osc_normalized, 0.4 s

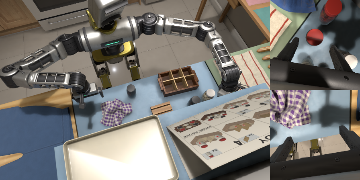R 327 -188 981, 0 0 -100, 0 -100 0, 110. L 555 487 970, 38 18 -91, 42 -91 0, 74. Base. Camera 713 -22 1849, -38 7 -92, 28 96 -4

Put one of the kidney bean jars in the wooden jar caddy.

[0.000, 0.000, 0.000, 0.000, 0.000, 0.000, -1.00, 0.012, 0.003, -0.024, 0.000, 0.000, 0.000, -0.35, 0.000, 0.000, 0.000]
